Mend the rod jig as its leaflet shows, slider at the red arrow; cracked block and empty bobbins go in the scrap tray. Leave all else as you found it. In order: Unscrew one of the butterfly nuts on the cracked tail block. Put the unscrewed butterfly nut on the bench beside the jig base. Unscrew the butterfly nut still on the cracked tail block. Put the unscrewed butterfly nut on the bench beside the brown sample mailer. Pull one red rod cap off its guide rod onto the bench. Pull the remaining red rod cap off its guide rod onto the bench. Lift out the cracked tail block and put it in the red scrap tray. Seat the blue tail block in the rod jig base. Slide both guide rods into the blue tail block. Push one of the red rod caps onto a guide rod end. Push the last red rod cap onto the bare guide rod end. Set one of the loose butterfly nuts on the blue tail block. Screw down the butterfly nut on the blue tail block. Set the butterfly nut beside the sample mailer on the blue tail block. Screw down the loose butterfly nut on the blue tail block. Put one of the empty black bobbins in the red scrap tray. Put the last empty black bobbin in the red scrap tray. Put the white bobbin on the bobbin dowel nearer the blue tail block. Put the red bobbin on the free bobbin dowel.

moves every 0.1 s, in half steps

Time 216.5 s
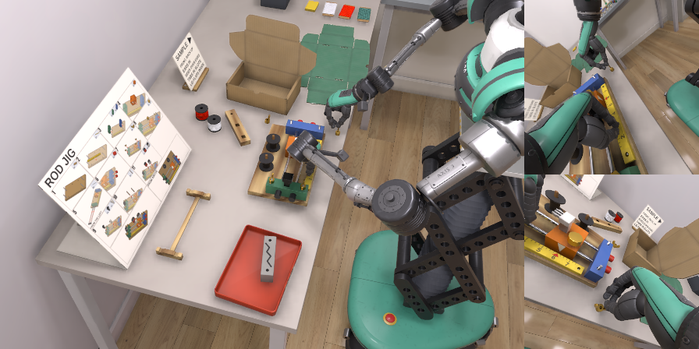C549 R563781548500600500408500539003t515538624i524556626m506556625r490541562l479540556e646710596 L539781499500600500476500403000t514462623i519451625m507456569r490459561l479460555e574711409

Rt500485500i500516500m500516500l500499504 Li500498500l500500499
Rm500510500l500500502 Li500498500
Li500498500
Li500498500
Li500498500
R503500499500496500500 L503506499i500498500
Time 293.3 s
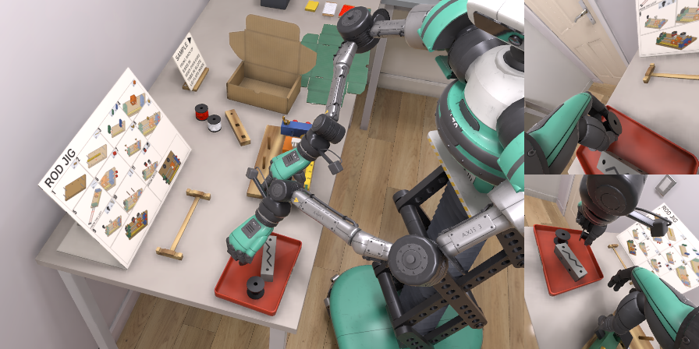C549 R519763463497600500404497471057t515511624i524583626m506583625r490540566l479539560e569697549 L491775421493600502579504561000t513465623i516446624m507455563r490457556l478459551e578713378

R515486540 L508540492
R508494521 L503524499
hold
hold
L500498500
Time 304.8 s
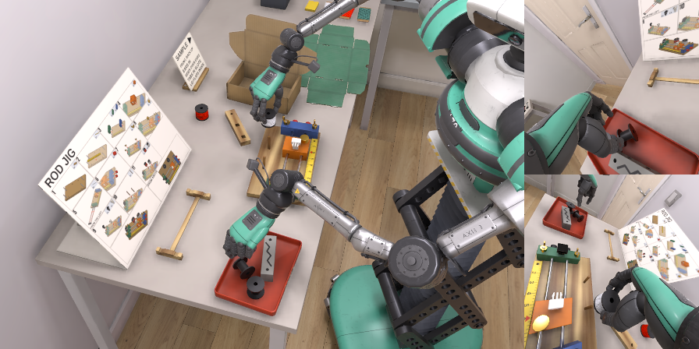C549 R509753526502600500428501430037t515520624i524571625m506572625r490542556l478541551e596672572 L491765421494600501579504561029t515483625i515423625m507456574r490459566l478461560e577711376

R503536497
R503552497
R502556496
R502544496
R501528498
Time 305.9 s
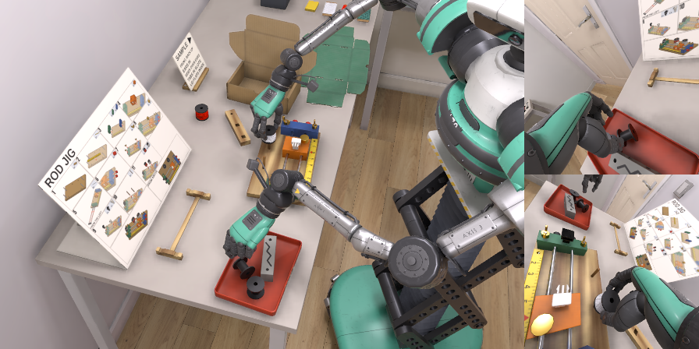C549 R509768525502600500428502430037t514520624i524571625m506572625r490542556l478541551e592678570 L491765421494600501579504561029t515483625i515423625m507456574r490459566l478461560e577711376

R502514501
R502532501
R503542499
R502542501
R502534501e488510493
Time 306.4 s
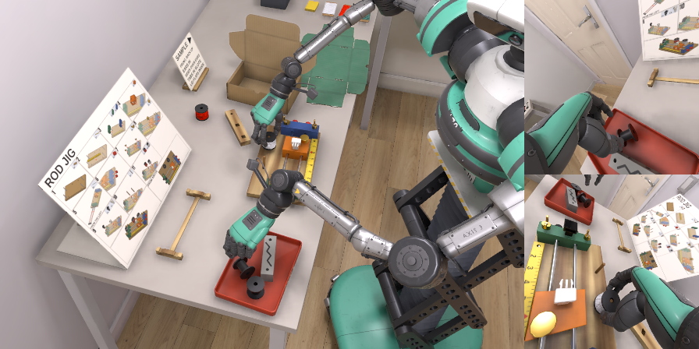C549 R510776525502600500428502430037t514520624i524571625m506572625r490542556l478541551e590682569 L491765421494600501579504561029t515483625i515423625m507456574r490459566l478461560e577711376

R500522500
R500510500
hold
hold
hold
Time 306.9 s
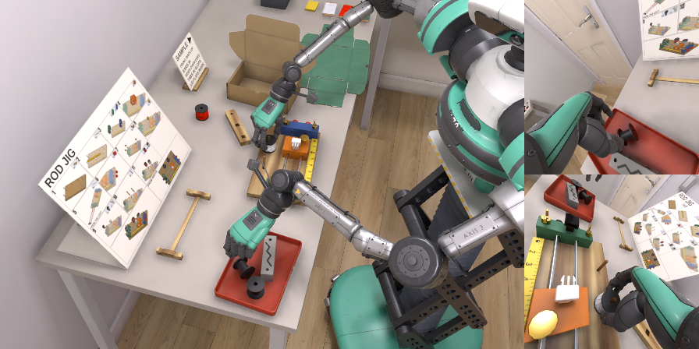C549 R509778525502600500428501431037t514520624i524571625m506571625r490542556l478541551e589682568 L492765421494600501579504561029t515483625i515423625m507456574r490459566l478461560e577711376

R500500500500500500500
hold
Rt503521496m501491498r500501500
hold
R500500500
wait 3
Rt501515497i499493498m499494498
Rt500504500i500498500m500498500
Rt500499500i500501500m500501500
Rt500499500i500501500
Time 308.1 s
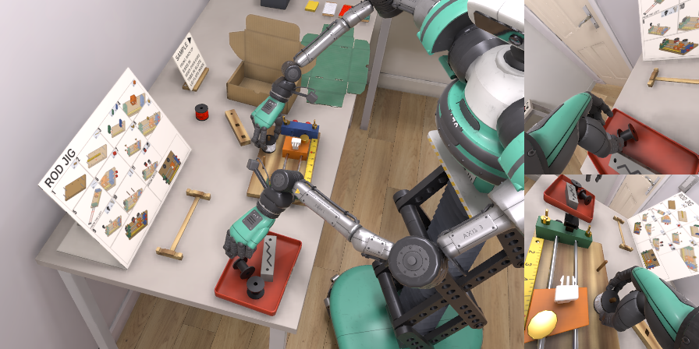C549 R509778525502600500428501431040t515517625i524572625m507573625r490543556l478541551e589682568 L491765421494600501579504561029t515483625i515423625m507456574r490459566l478461560e577711376

Rt500499500i500502500m500502500
Rt500498500i500503500m500503500
Rt500494500i500507500m500507500r500499502l500499501
Rt500493500i500509500m500509500r500497503l500499503
Rt500495500m500506500r500498506
Rr500500504l501499505
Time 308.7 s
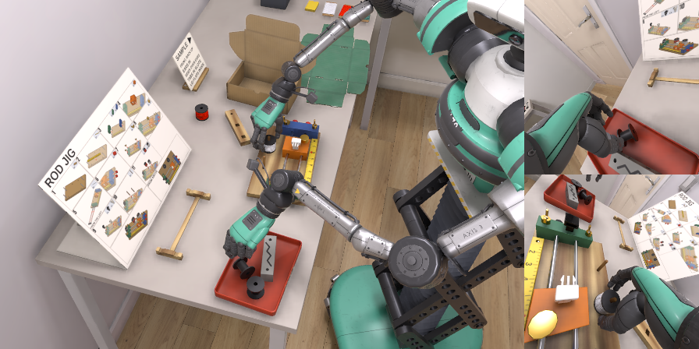C549 R509778525502600500428501431057t515511625i524582625m507582625r490540561l478540554e589682568 L491765421494600501579504561029t515483625i515423625m507456574r490459566l478461560e577711376

Rr500500503
Rr500500502l500500503
R500494500r500500502l500500502
R500480500t500501500r500500502
R497468507501502498500r500500502l501500501
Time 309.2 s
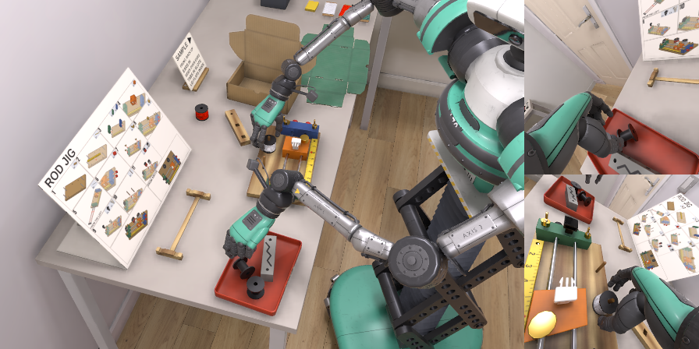C549 R509776525502600500428501431057t515511625i524583625m507582625r490541564l478540558e589681568 L491765421494600501579504561029t515483625i515423625m507456574r490459566l478461560e577711376

R482462536501514498500r500500502l501500501
R466466564500528500500
R454482580499534502500l500499501
R451498588501536503500r500499501
R451504588502538501500
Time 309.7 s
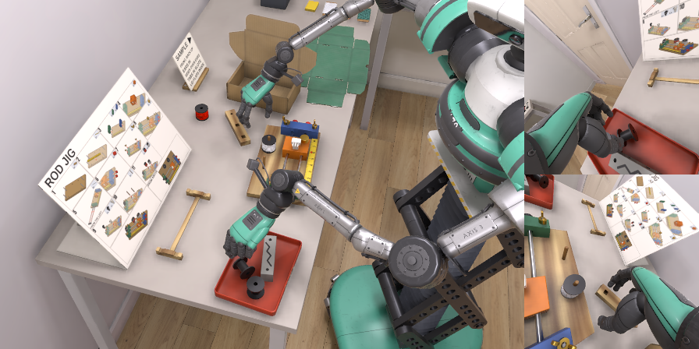C549 R499771544502600500412501453057t515511625i524583625m507582625r490540566l479539560e590679569 L491765421494600501579504561029t515483625i515423625m507456574r490459566l478461560e577711376

R451504588502538501500
R449504587501538503500
R451504588501538503500
R452504584502538501500
R455502578504534502500
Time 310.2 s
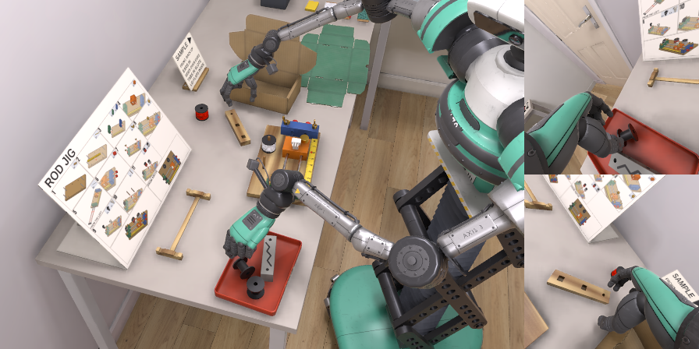C549 R486772567501600499401501486057t515511625i524583625m507582625r490540566l478539560e584684565 L491765421494600501579504561029t515483625i515423625m507456574r490459566l478461560e577711376

R465502561504526502500e470512478
R478502541502518501500e477506483
R488500519
hold
R500498500
hold
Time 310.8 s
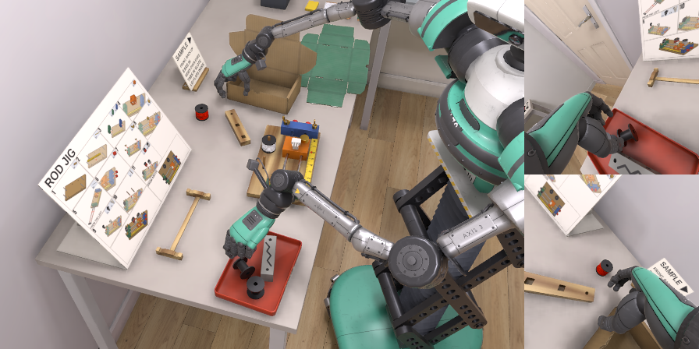C549 R482772575501600500400501497057t515511625i524583625m507582625r490540566l478539560e579687561 L491765421494600501579504561029t515483625i515423625m507456574r490459566l478461560e577711376

hold
hold
B500497504
B498488513
B497477525
B496468536
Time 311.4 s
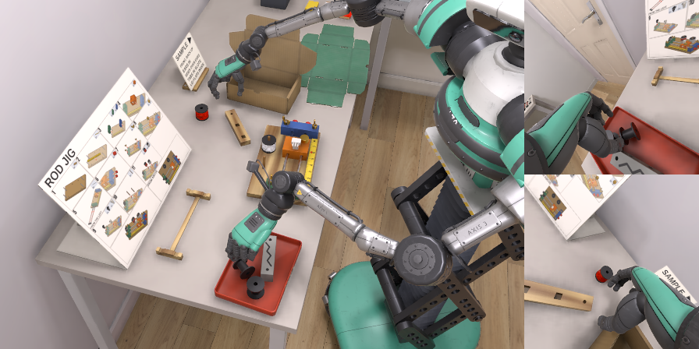C549 R475772573500600500400500491057t515511625i524583625m507582625r490540566l478539560e574687564 L493765419494600501576504565029t515483625i515423625m507456574r490459566l478461560e579711379

B496462542
B496461543
B496463541
B497470535
B498479524
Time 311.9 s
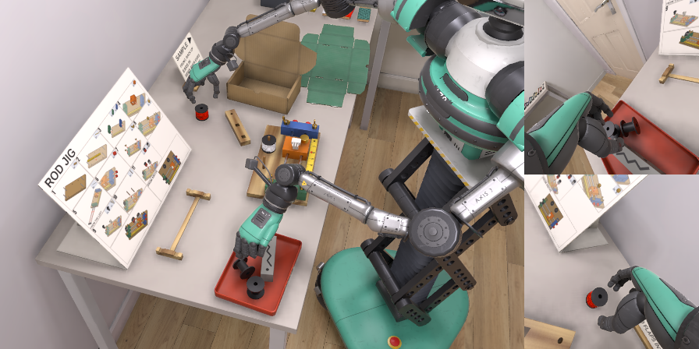C549 R456773569501600500403501477057t515511625i524583625m507582625r490540566l478539560e556687574 L497765420494600499565505576029t515483625i515423625m507456574r490459566l478461560e589711392

B499491511
hold
hold
hold
hold
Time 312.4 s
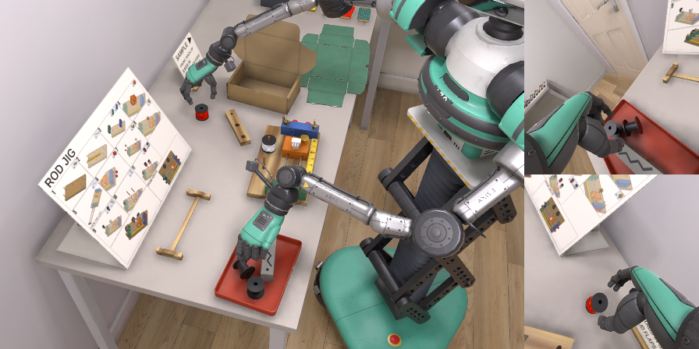C549 R456772568501600500403501476057t515511625i524583625m507582625r490540566l478539560e553687575 L497765419494600500565504576029t515483625i515423625m507456574r490459566l478461560e590711393

hold
hold
hold
hold
R499512493
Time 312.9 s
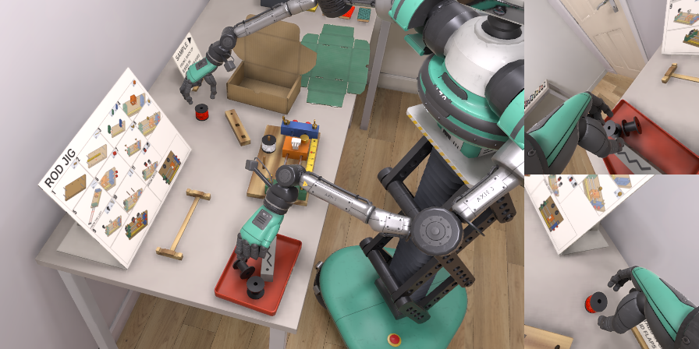C549 R455772568501600500403501476057t515511625i524583625m507582625r490540566l478539560e553687575 L497765420494600499565504576029t515483625i515423625m507456574r490459566l478461560e590711394

R495528491
R494540493
R497544497
R501538498501500503500
R502526501
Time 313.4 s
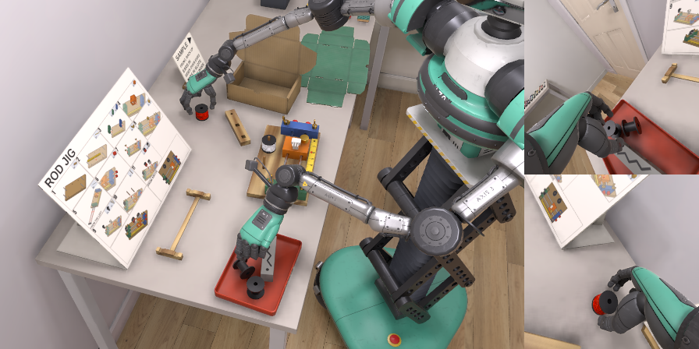C549 R454783567500600500403500476057t515511625i524583625m507582625r490540566l478539560e551693569 L497765420494600499565504576029t515483625i515423625m507456574r490459566l478461560e590711394

R500512500
hold
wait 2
Rt500504500i500495500m499495500
hold
Rt500504500i500495500m500495500
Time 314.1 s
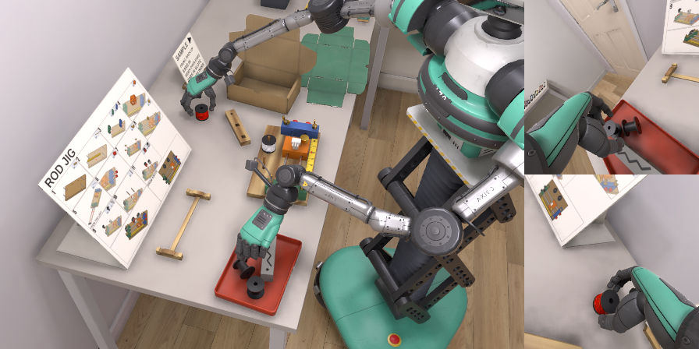C549 R454784567500600500403500476050t515514625i524579625m506579625r490540566l478539560e550695568 L497765420494600499565504576029t515483625i515423625m507456574r490459566l478461560e590711394

Rt500504500i500495500m500495500
Rt500504500i500495500m500495500
Rt500504500i500494500m500495500
Rt500505500i500494500m500495500
Rt500501500i500494500m500495500
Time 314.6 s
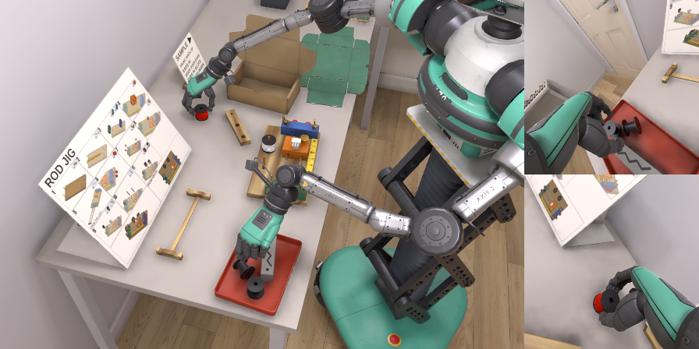C549 R454784567500600500403500476039t515518625i524572626m506572626r490540566l478539560e550695568 L497765420494600499565504576029t515483625i515423625m507456574r490459566l478461560e590711394

Rt500508499i499497499m500497499r500500499
Rt501516497i499495499m500495498r500500497l501501498
Rt502524495i498492498m500493497
Rt502521495m500492497r500500497l501500497
R500496500t502522495i499488497m500489497r500500497l501500497
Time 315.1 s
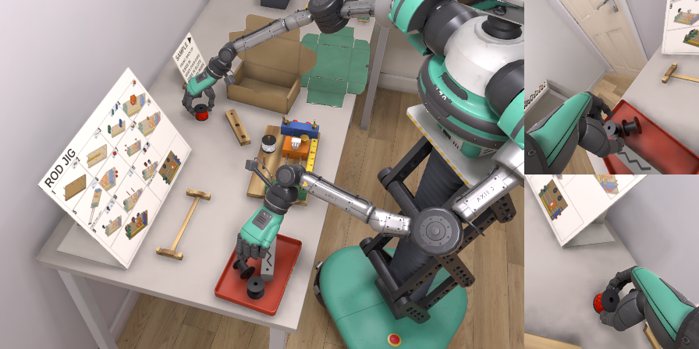C549 R454784567500600500403500476037t515520625i524571626m506571625r490540563l479539557e550695568 L497765420494600499565504576029t515483625i515423625m507456574r490459566l478461560e590711394

R500492500r500500497
R500484500t501518496i499489498m500490497r500500497l500500498
R501478498t501515497i498491498m499492498r500500497l500500498
R502474501l500500498
R500472500t501516497r500501497l500501498
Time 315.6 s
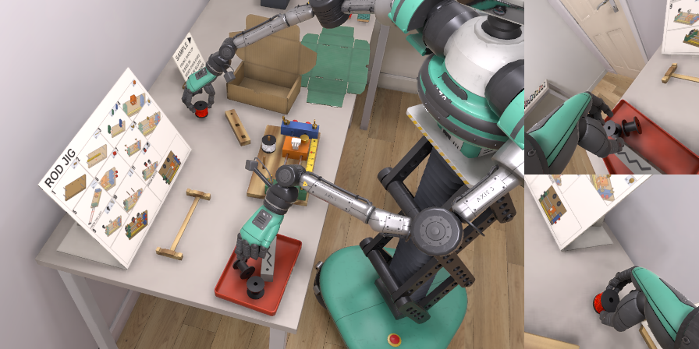C549 R454780567500600500403500476037t515519625i524571626m506571626r490540559l479539553e551692571 L497765420494600499565504576029t515483625i515423625m507456574r490459566l478461560e590711394

R500474500l500501498
R501480498t501517496
R500486500t501519496i499490498m500491497r500501499l500501499
Rt501521495i499489497m500490496
Rt501522495i499488497r499502499l500501499
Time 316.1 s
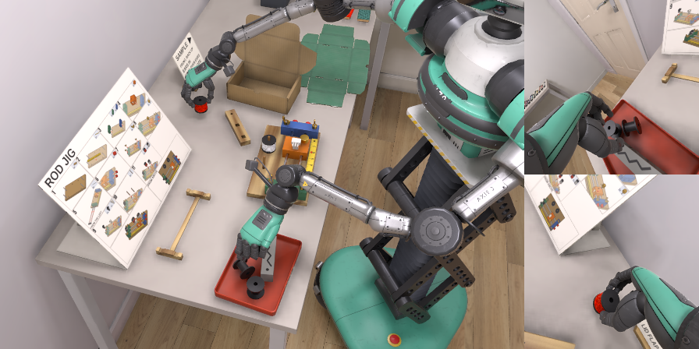C549 R454775567500600500403500476036t515519624i524571626m506570625r490541557l478541551e552689573 L497765420494600499565504576029t515483625i515423625m507456574r490459566l478461560e590711394

hold
hold
R513494486
R526488470
R541480452498502499500
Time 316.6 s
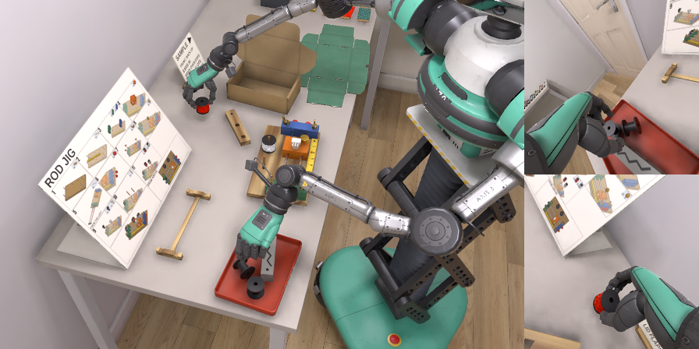C549 R457774564499600500403500476036t515519624i524571625m506570625r490542556l478542551e554686576 L497765420494600499565504576029t515483625i515423625m507456574r490459566l478461560e590711394

R551476437
R559474430
R561474426
R562474424
R561474426499500497500
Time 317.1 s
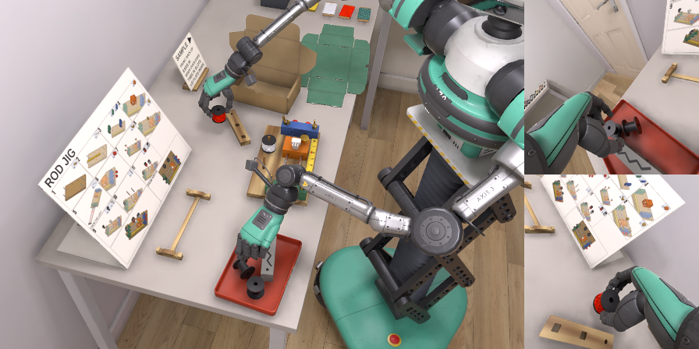C549 R470768547500600500403500476036t515519624i524571625m506570625r490542556l478542551e562678585 L497765420494600499565504576029t515483625i515423625m507456574r490459566l478461560e590711394

R561474426
R559472425
R561472426498500499500
R562474424
R561474426
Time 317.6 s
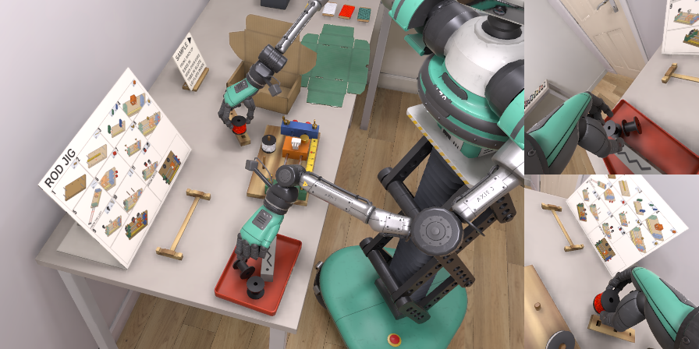C549 R487761527500600499403500477036t515519624i524571625m506570625r490542556l478542551e565675588 L497765420494600499565504576029t515483625i515423625m507456574r490459566l478461560e590711394

R558474427499500497500
R557474429
R553476434498498499500
R542482449e488500493
R530488465498500499500
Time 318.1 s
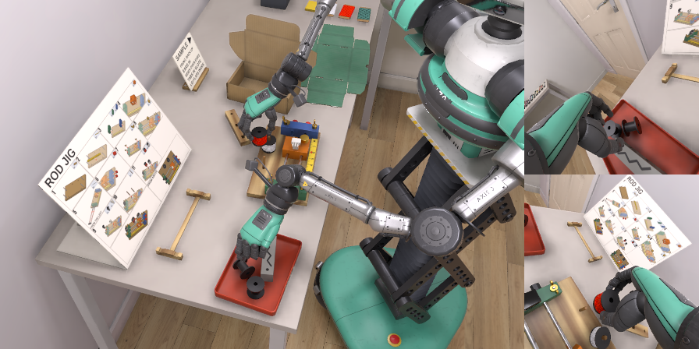C549 R503754508501600498403500476036t515519624i524571625m506570625r490542556l478542551e563676586 L497765420494600499565504576029t515483625i515423625m507456574r490459566l478461560e590711394

R514492482
hold
hold
Rt501516497i499492498m500493498r500501500
R500502500
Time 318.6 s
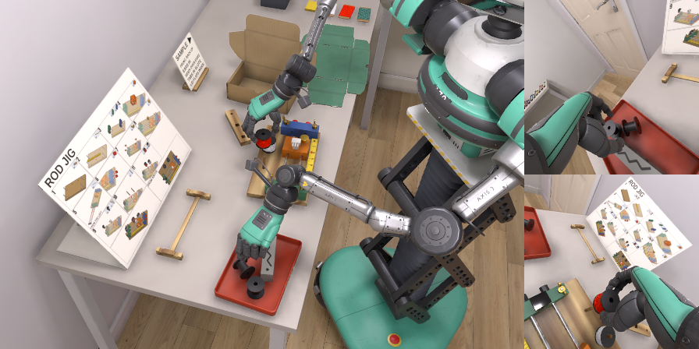C549 R505753505501600498403500476036t515519624i524571625m506570625r490543556l478542551e563676586 L497765420494600499565504576029t515483625i515423625m507456574r490459566l478461560e590711394

R503518499501500498500
R503534499
R503548499503500499500
R503552499
R504542500
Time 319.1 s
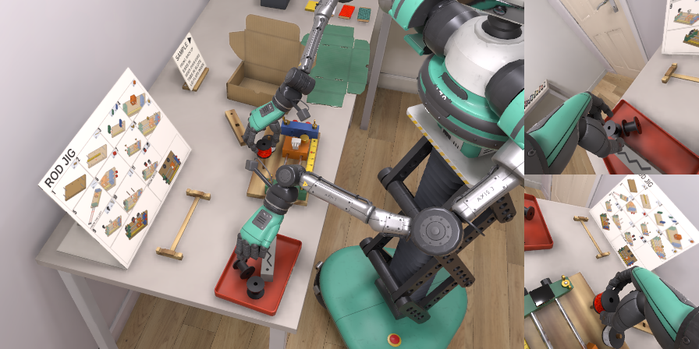C549 R506764505502600499403502476037t515519624i524571625m506571625r490543556l478542551e560680583 L497765420494600499565504576029t515483625i515423625m507456574r490459566l478461560e590711394

R502526501t501517497
R500518500t501516497
R501514498
hold
hold
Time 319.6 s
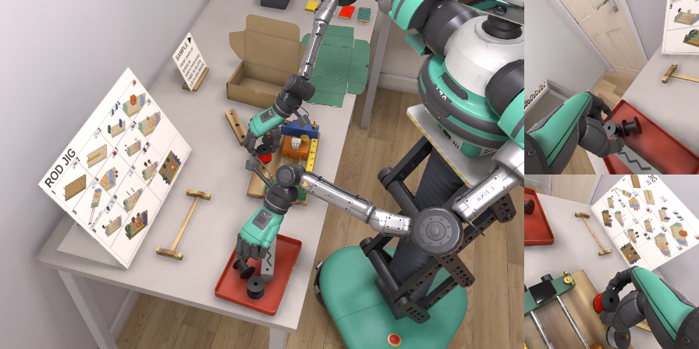C549 R506768505502600499403502476037t515519625i524571625m506571625r490543556l478542551e560682582 L497765420494600499565504576029t515483625i515423625m507456574r490459566l478461560e590711394

hold
R499516502
R499532502
R500540500
R500540500
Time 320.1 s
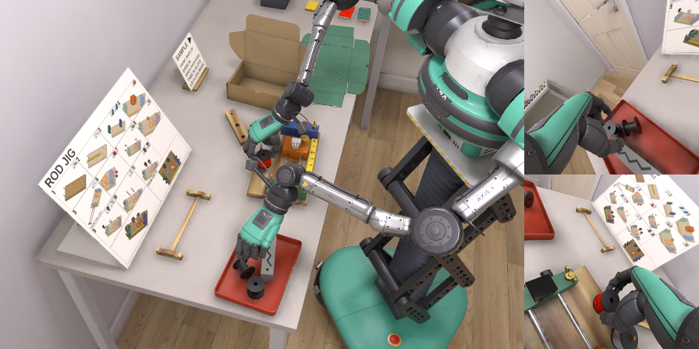C549 R505775505502600499403502476037t515519625i524571625m506571625r490543556l478542551e559685581 L497765420494600499565504576029t515483625i515423625m507456574r490459566l478461560e590711394

R500534500
R500524500
R502512501
R502504501t501518496
Rt501520496i499491498m500492498
Rt501522495i499490498m500491498
R500500500500500500500t501523495i499489498
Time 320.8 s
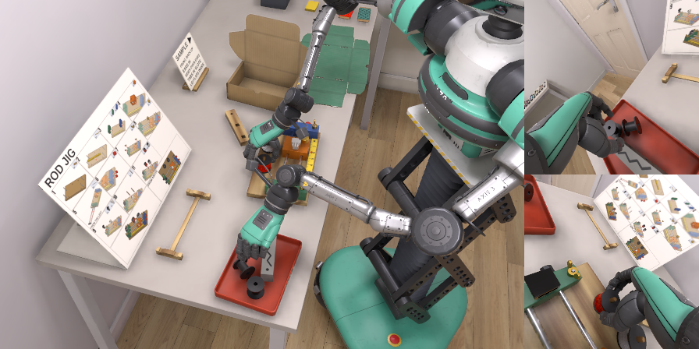C549 R505779505502600499403501477036t515519624i524570625m506570625r490543556l478542551e558687579 L497765420494600499565504576029t515483625i515423625m507456574r490459566l478461560e590711394

hold
Rm500491497
hold
R500500500
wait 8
Rt501513498i499494499m500495499 Lt500505500i500495500
Rt500501500i500499500m500499500 Lt500509500i500491500
Rt500499500i500501500m500501500
